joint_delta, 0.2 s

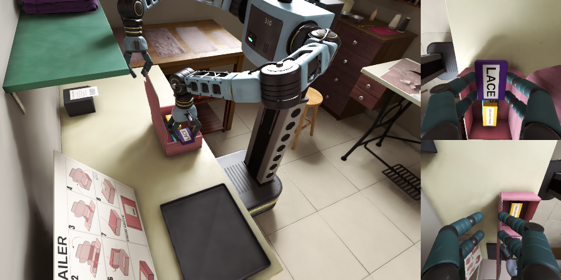R joints 104 38 -107 83 110 -70 -138, 559 -141 1035, 7 26 -96, -100 3 -7, 23, tips 19 -20 131, 19 19 131, -19 20 131, -19 -20 131. L joints 93 33 -111 98 89 -71 -117, 467 118 908, 0 0 -100, 100 -2 0, 44, tips 19 30 131, 19 -30 131, -19 -30 131, -19 31 131. Torso joints 742. Base. Camera 690 719 1517, -35 -62 -71, -90 42 7

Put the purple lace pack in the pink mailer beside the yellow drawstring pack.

R503500502500502496500501t500499500i500500500m500500500r500500500 L494384512438520494543485t500492499i500514497m500513498r500487497 T496 B500500500
